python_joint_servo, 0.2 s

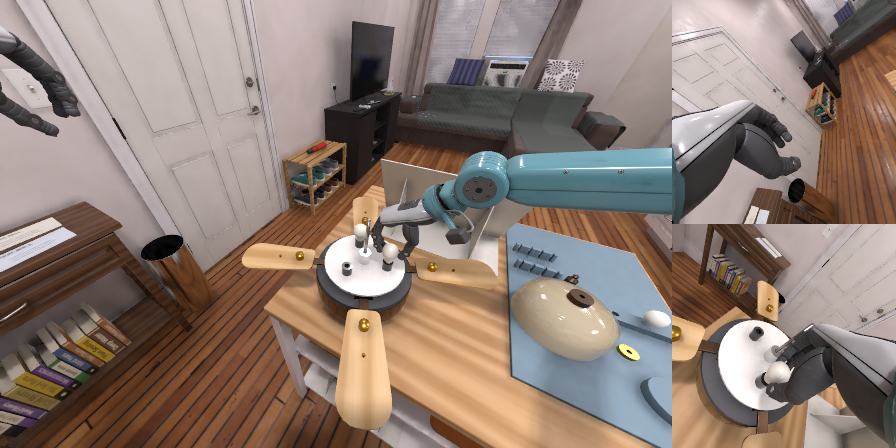R joints 122 43 -117 106 101 -37 3, 519 -120 192, -1 1 -100, 57 82 0, 30, tips 15 23 124, 21 70 126, 4 67 126. L joints 141 75 -89 109 80 -79 37, 507 388 466, 34 1 -94, -94 -5 -34, 26, tips 15 -26 124, 21 -68 125, 5 -68 125. Torso joints 259. Base. Head 0 39. Camera 174 0 545, 78 0 -63, 0 -100 0
right.servo_j([2.127, 0.756, -2.049, 1.857, 1.765, -0.654, 0.056])
right.gripper.move(0.030)
right.move_thumb(0.015, 0.023, 0.124)
right.move_index(0.021, 0.070, 0.126)
right.move_middle(0.004, 0.067, 0.126)
left.servo_j([2.457, 1.315, -1.554, 1.898, 1.389, -1.379, 0.637])
left.gripper.move(0.026)
left.move_thumb(0.015, -0.026, 0.124)
left.move_index(0.021, -0.068, 0.125)
left.move_middle(0.005, -0.068, 0.125)
torso.move(0.259)
base.move(0.000, 0.000, 0.000)
head.move(0.000, 0.681)

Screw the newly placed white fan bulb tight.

right.servo_j([2.210, 0.726, -2.127, 1.971, 1.413, -0.676, 0.673])
right.gripper.move(0.013)
right.move_thumb(0.016, 0.034, 0.122)
right.move_index(0.021, 0.060, 0.124)
right.move_middle(0.004, 0.064, 0.124)
left.servo_j([2.459, 1.313, -1.552, 1.897, 1.390, -1.382, 0.638])
left.move_middle(0.005, -0.067, 0.125)
head.move(-0.001, 0.682)
